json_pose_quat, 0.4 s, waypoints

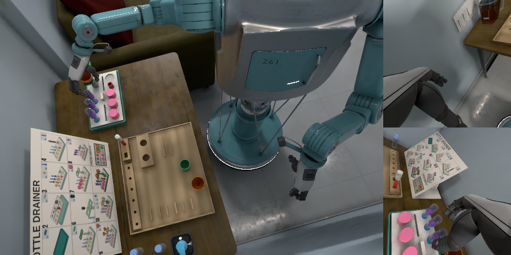R 63 -676 917, 3 -2 -100, 78 -63 4, 60, tips 15 9 125, 24 84 125, 6 85 126. L 420 37 881, -28 0 -96, -96 0 28, 96, tips 15 12 123, 21 -106 124, 4 -106 125. Base. Camera 592 -231 1717, -39 -6 -92, 1 100 -7
{"right": {"position": [0.063, -0.676, 0.917], "rotation": [0.016, 0.903, 0.430, 0.008], "gripper": 0.060, "thumb": [0.015, 0.009, 0.125], "index": [0.024, 0.084, 0.125], "middle": [0.006, 0.085, 0.126]}, "left": {"position": [0.420, 0.037, 0.881], "rotation": [0.101, 0.700, -0.700, -0.101], "gripper": 0.096, "thumb": [0.015, 0.012, 0.123], "index": [0.021, -0.106, 0.124], "middle": [0.004, -0.106, 0.125]}, "base": [0.000, 0.000, 0.000]}

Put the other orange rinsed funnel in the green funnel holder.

{"right": {"position": [0.156, -0.613, 0.909], "rotation": [0.012, 0.901, 0.434, 0.009], "gripper": 0.061, "index": [0.024, 0.085, 0.125]}, "left": {"position": [0.421, 0.037, 0.881]}}
